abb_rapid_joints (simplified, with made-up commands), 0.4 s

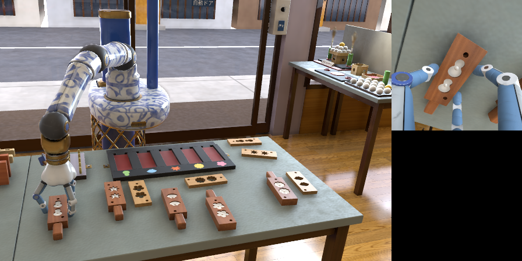R joints 24 74 -1 43 1 63 -114, 642 -256 26, 0 0 -100, 0 100 0, 66, tips 0 -44 146, 34 21 146, -34 21 146. Torso joints 576. Base. Camera 1652 -206 664, -88 30 -37, 30 95 5
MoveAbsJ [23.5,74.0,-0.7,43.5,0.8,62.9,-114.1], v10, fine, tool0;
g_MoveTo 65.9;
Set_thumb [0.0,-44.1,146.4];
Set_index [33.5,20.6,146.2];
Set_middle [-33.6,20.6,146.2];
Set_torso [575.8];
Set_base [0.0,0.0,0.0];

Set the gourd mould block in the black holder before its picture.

MoveAbsJ [23.5,72.8,-0.6,44.1,0.7,63.4,-114.1], v30, fine, tool0;
g_MoveTo 48.8;
Set_thumb [0.0,-30.4,144.2];
Set_index [26.0,12.6,143.8];
Set_middle [-26.1,12.6,143.8];
